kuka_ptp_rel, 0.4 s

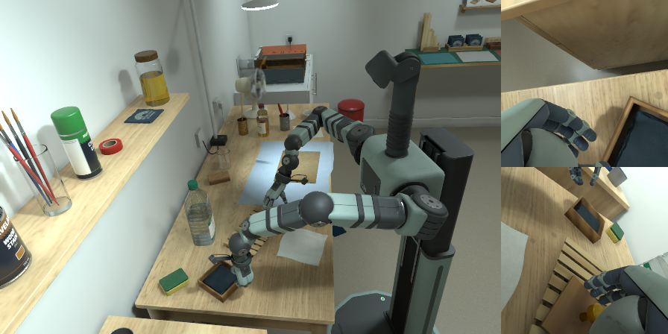R joints 73 81 97 132 48 18 -79, 405 -250 882, 0 0 -100, 86 51 0, 81, tips 13 -10 103, 18 89 104, 3 90 105, -11 90 102. L joints 110 1 30 66 28 -39 107, 606 60 872, 31 -64 -70, 33 -62 71, 23, tips 12 -22 104, 18 -57 105, 3 -57 105, -11 -58 102. Torso joints 728. Base. Camera 557 914 1858, -5 -84 -54, -99 12 -10

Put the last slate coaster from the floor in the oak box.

R: PTP_REL {A1 0.39, A2 -0.33, A3 -0.13, A4 -0.50, A5 -0.13, A6 -2.60, A7 -3.22}
L: PTP_REL {A1 4.18, A2 -4.50, A3 -4.70, A4 4.43, A5 0.27, A6 1.07, A7 -8.47}
L: GRIP(27.8)
L: SET_thumb({thumb_x 0.0, thumb_y 1.9, thumb_z -0.3})
L: SET_index({index_x 0.4, index_y -2.7, index_z 0.0})
L: SET_middle({middle_x 0.0, middle_y -0.9, middle_z 0.0})
L: SET_ring({ring_x 0.0, ring_y -1.2, ring_z 0.0})
